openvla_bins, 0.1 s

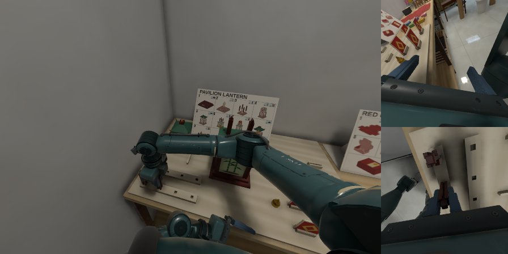R -128 214 554, 0 79 61, 28 -59 76, 18. L 153 362 400, 90 44 7, -41 88 -24, 110. Base. Camera 590, 0 -79 -62

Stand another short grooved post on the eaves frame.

129 120 121 128 128 128 0 128 128 128 128 128 128 255 128 128 128
